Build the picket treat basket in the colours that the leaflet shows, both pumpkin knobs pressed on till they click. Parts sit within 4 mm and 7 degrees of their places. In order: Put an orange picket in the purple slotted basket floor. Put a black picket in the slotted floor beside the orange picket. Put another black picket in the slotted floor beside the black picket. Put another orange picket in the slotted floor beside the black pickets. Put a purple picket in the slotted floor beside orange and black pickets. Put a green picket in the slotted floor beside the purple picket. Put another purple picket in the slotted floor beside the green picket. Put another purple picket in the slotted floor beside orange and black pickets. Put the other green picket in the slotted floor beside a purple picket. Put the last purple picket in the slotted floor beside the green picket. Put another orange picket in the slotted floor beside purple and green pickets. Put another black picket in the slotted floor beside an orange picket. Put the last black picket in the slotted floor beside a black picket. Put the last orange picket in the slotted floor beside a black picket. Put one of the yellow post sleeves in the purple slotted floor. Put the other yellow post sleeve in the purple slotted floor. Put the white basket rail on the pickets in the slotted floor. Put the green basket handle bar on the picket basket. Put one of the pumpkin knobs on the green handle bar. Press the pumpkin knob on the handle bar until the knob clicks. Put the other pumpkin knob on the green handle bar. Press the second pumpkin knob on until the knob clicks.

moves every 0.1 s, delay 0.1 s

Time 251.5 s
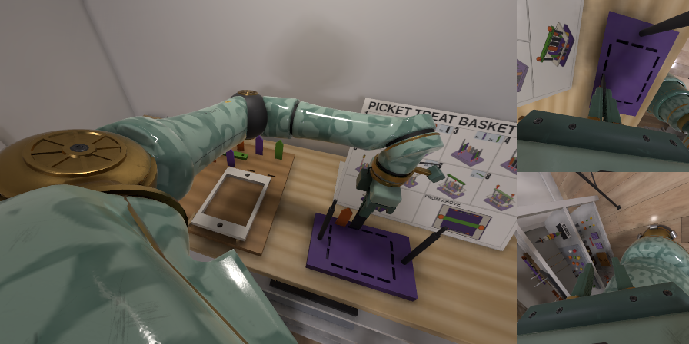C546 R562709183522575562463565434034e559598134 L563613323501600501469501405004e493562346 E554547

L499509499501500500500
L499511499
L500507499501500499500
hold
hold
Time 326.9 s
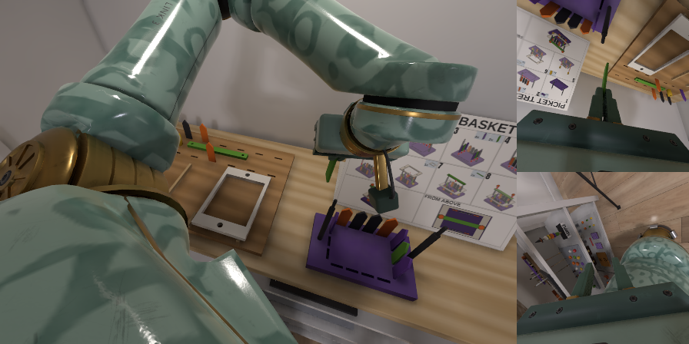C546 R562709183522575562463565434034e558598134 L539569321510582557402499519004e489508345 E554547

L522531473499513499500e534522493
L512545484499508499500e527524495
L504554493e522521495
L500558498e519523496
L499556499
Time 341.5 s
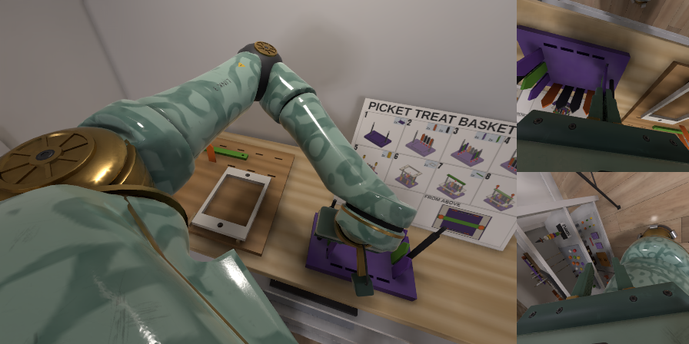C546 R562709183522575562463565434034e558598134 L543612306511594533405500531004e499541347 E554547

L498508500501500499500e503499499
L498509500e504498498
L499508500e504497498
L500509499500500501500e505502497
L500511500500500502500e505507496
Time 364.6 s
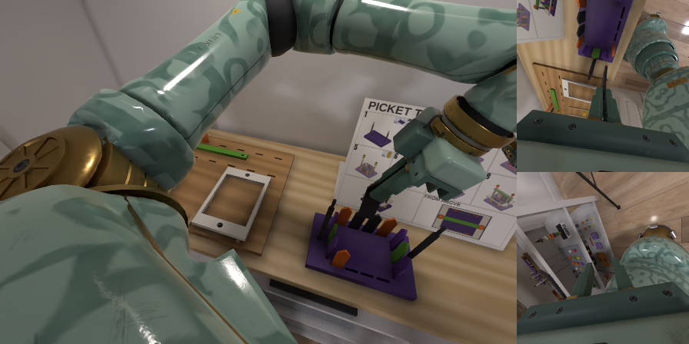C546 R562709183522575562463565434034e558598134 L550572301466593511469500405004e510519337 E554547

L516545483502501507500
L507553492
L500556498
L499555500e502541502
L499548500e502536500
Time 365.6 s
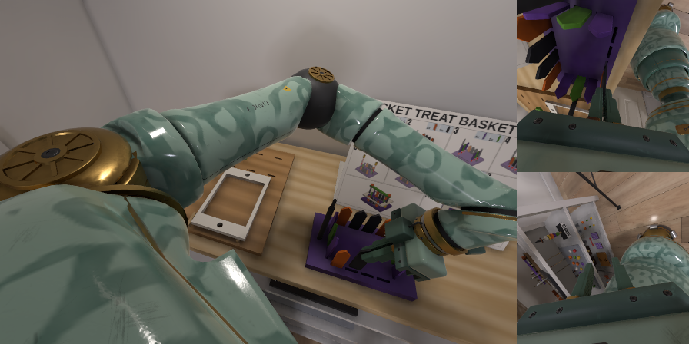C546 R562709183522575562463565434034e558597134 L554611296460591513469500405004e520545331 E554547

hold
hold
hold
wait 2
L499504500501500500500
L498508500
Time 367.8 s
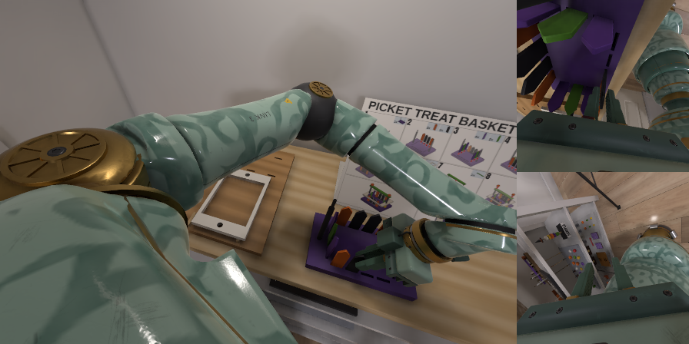C546 R562709183522575562463565434034e558597134 L554617297459590513469499405013e520549330 E554547

L501467502
L500456501
L498448502
L494447506500500500507
L484454516e480471516
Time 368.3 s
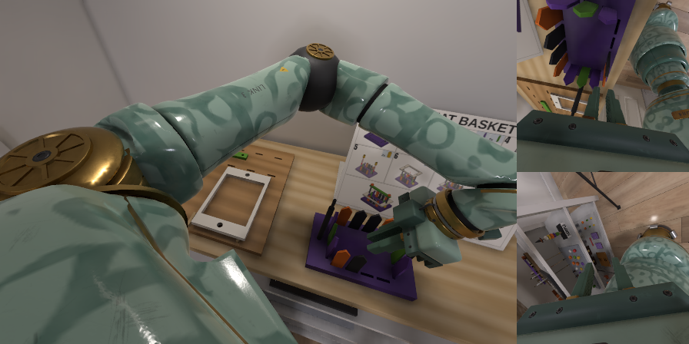C546 R562709183522575562463565434034e558597134 L553595298460591513469499405020e518533333 E554547

L474465527499500499500
L466480535
L461491539499500499500
L459498540500500499500
L459501541500500499500
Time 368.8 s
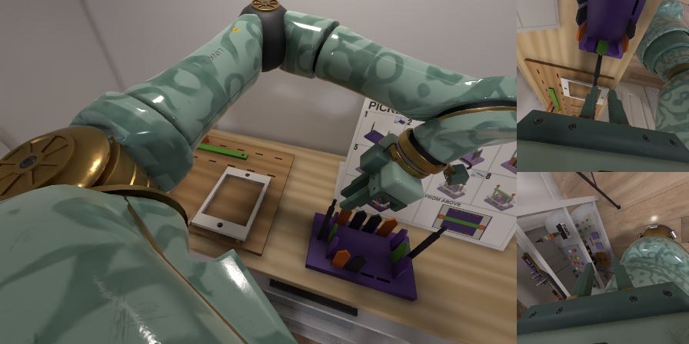C546 R562709183522575562463565434034e558597134 L536584315462592512469499405020e496525347 E554547

L460502541500500499500
L460503542
L459504541500500499500
L459505541500500499500
L459506541499500499500
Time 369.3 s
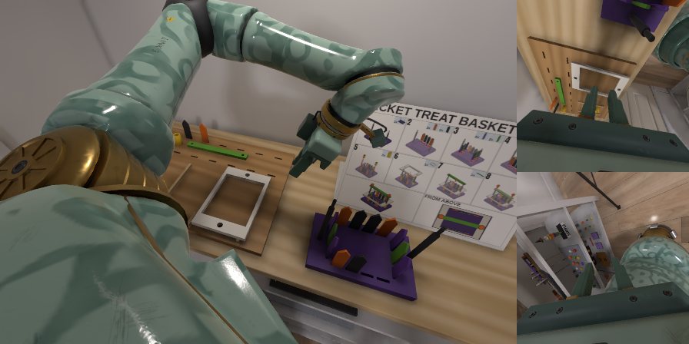C546 R562709183522575562463565434034e558597134 L515586337465593511469499405020e467525354 E554547

L460507541500500499500
L460508541500500499500
L460508541500501499500
L460508541500501499500
L459509541500500499500
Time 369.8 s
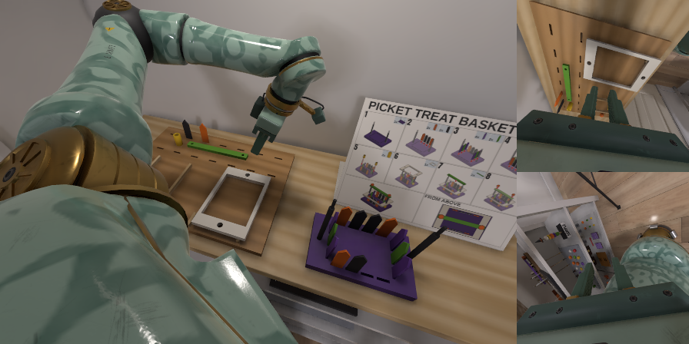C546 R562709183522575562463565434034e558597134 L495589358468594510468499405020e441529352 E554547

L459509541500500499500
L460509541501500499500
L460509541501500499500
L459508541500500499500
L459508542500501499500
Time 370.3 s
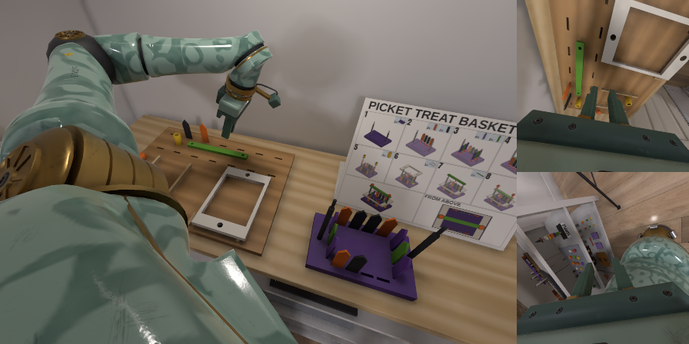C546 R562709183522575562463565434034e558597134 L474594379471595509468499405020e424538345 E554547

L459509542
L459509542500500499500
L459508541500500499500
L459508541
L459509541501500499500
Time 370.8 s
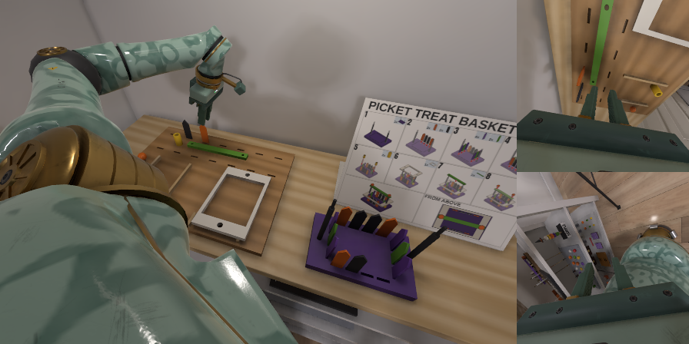C546 R562709183522575562463565434034e558597134 L456597397473596508468499405020e419541342 E554547

L459509541
L460509540501501499500
L467512533
L475515525
L485514515501500500500
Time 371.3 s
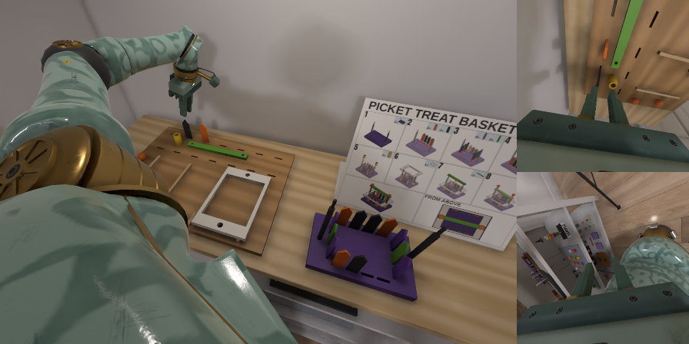C546 R562709183522575562463565434034e558597134 L436604417476597508468500405020e425539346 E554547

L492512508
L496509503
L499506501500500501500
hold
hold
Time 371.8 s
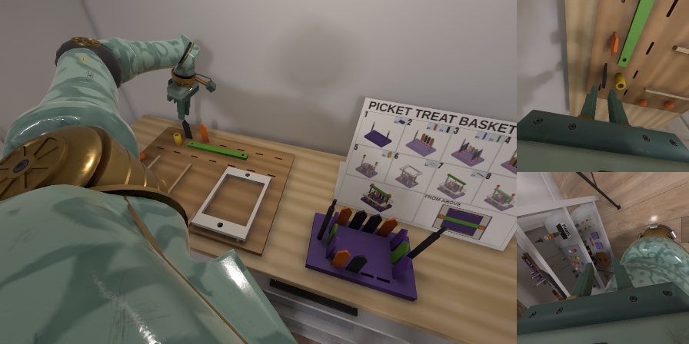C546 R562709183522575562463565434034e558597134 L435608419475597508468500405020e428539347 E554547

hold
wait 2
L499510499
L499520499
L499524499
L500521500
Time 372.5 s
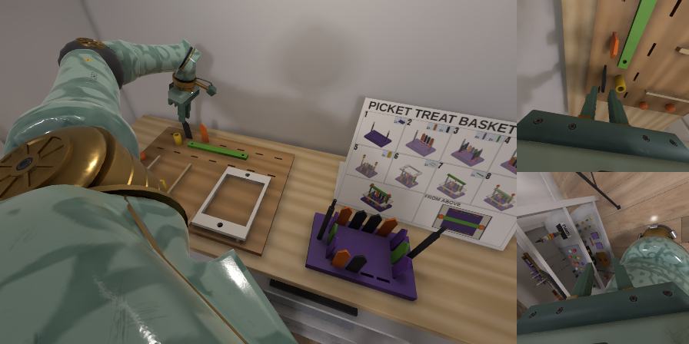C546 R562709183522575562463565434034e558597134 L434614419475597508468500405020e430540348 E554547

L499513500
hold
hold
hold
L501500499500500500480
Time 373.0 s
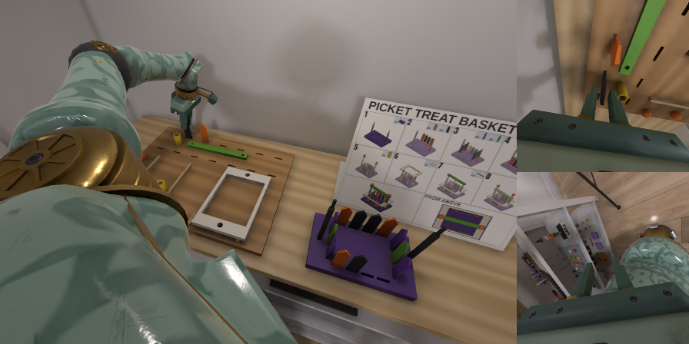C546 R562709183522575562463565434034e558597134 L434618419475597508468500405020e431541349 E554547

hold
L500499500
hold
L500494500
L500484499
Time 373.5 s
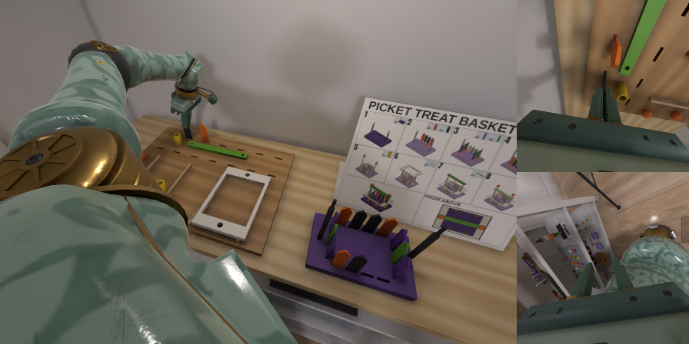C546 R562709183522575562463565434034e558597134 L434618419475597508468500405004e431541348 E554547

L500470499
L500459500
L503452497
L508449492
L517454483500500500500
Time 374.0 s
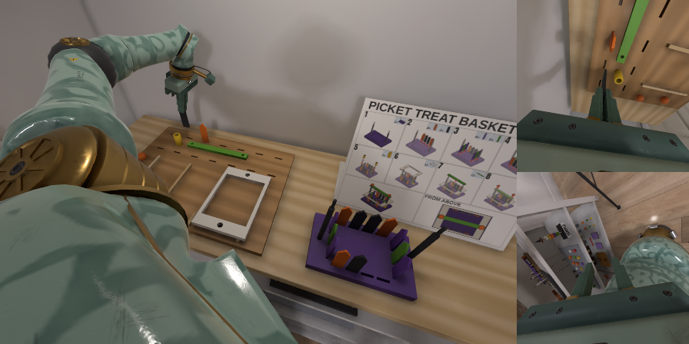C546 R562709183522575562463565434034e558597134 L436597418476597509468500405004e424539345 E554547

L528466472
L535479464
L539486461
L540490460
L541491459
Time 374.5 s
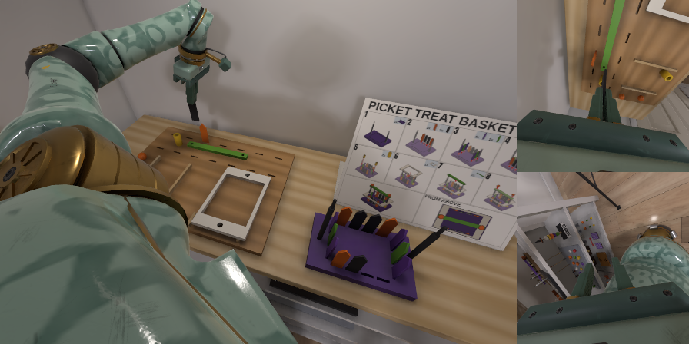C546 R562709183522575562463565434034e558597134 L453585400476596510468501405004e419540342 E554547

L541491459
L541491459499499500500
L541491459
L541491459
L541491459
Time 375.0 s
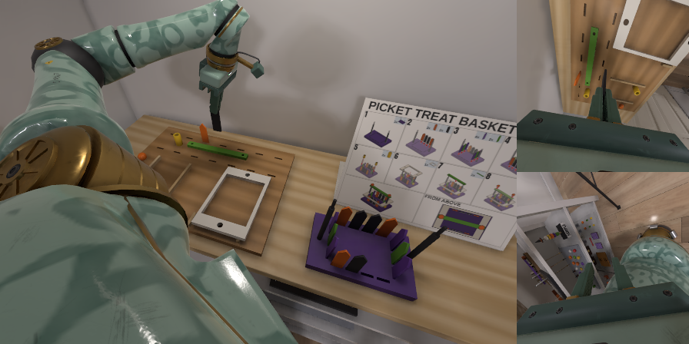C546 R562709183522575562463565434034e558597134 L474580380475597509468501405004e423537344 E554547

L541491459
L540491459
L540491459e530485512
L541491459e534484511
L541491459e539486511
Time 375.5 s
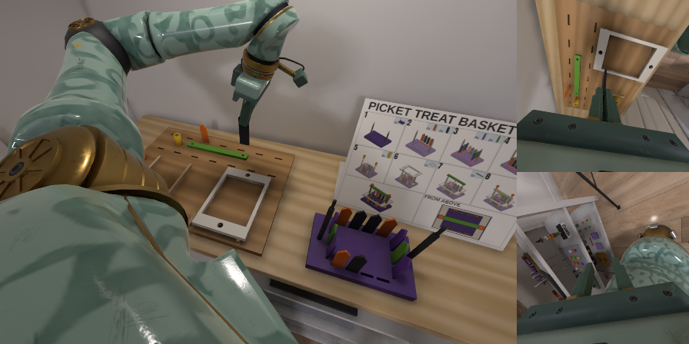C546 R562710183522575562463565434034e558598135 L496576359476597509468501405004e438532351 E554547

L541492459e543489510
L541491459
L541491459500500500500
L541492458
L541494458
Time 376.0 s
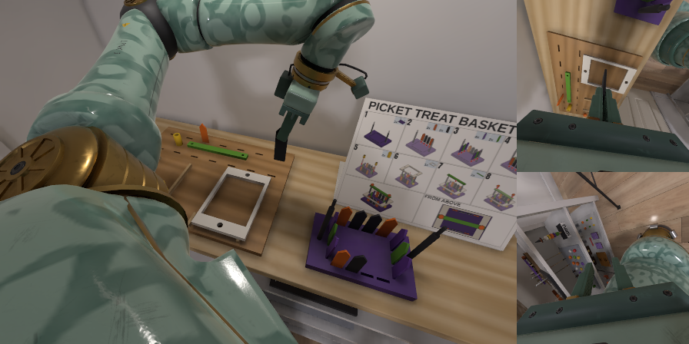C546 R562709183522575562463565434034e558597134 L517570338475596509468501405004e462526355 E554547

L541495459
L541496459
L541497458e555496487
L541499458
L542500458
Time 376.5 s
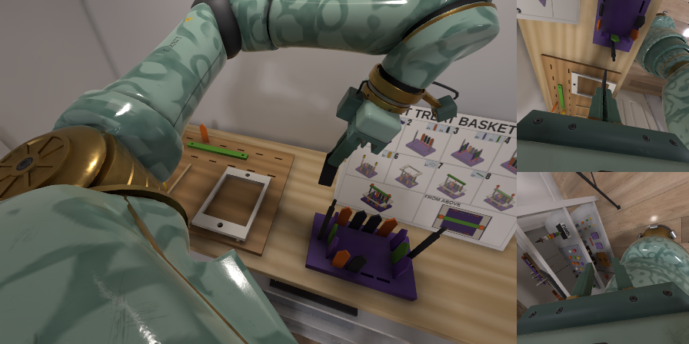C546 R562710183522575562463565434034e558598134 L538568318475596509469501405004e490523349 E554547

L542502458
L542503458
L539511461
L534524465
L525538474e529532481
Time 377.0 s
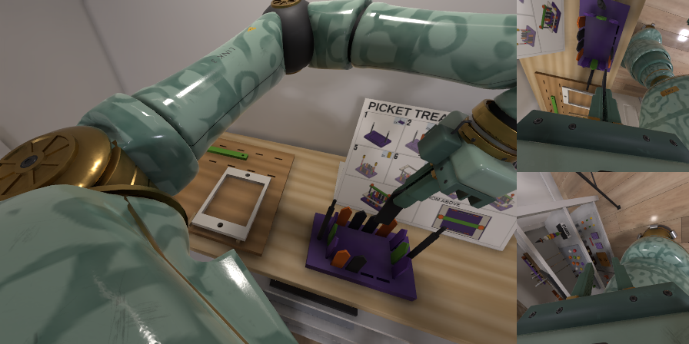C546 R562710183522575562463565434034e558598134 L558573298475596509469501405004e514526336 E554547

L513550485e517539490
L505556493e506541497
L501558497
L499553498
L499544499
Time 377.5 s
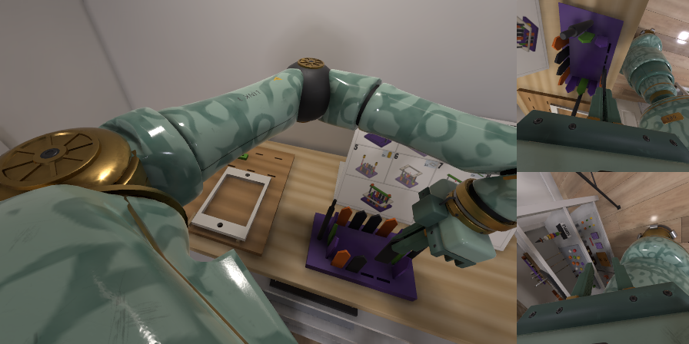C546 R562709183522575562463565434034e558598134 L562600294475596508469500405004e518545333 E554547

L499533500
L500522500
L500513499
L500508499
L500504500
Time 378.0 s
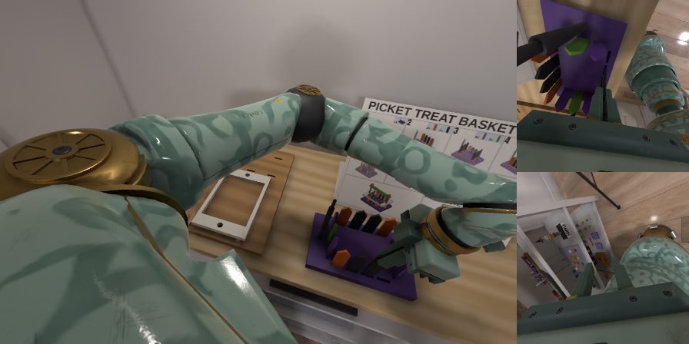C546 R562709183522575562463565434034e558598134 L562611294475597508469500405004e518552332 E554547

hold
hold
L499500500
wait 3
L500504499
L499508499500499499500
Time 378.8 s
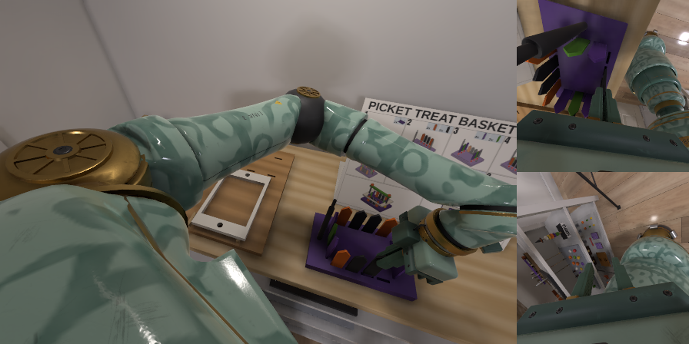C546 R562709183522575562463565434034e558598134 L562612294475597508469500405004e517553332 E554547

L499509500
L500507500
L500510500
L500514501499501500500
L499515501
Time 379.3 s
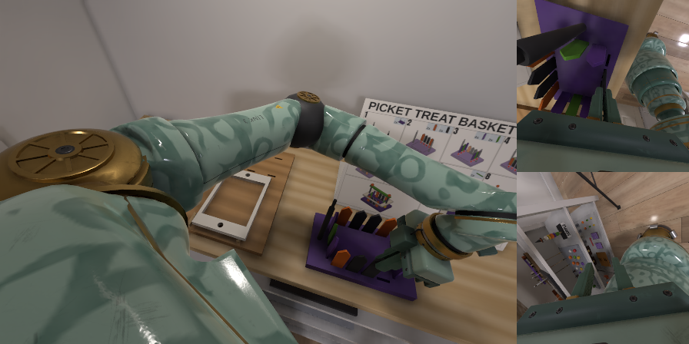C545 R562709183522575562463565434034e558598134 L562617294476597508469501405004e517556332 E554547

hold
L499501500
hold
L499501500499500501510
L499501500499500501509
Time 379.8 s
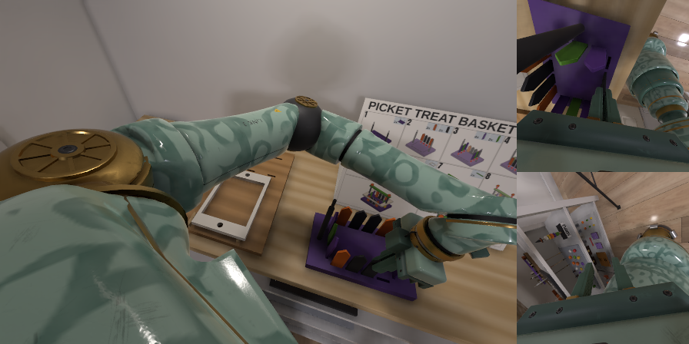C546 R562709183522575562463565434034e558598134 L562618294476597507469499405014e517557332 E554547

hold
hold
L500498500
L501490501
L501480502e500491503
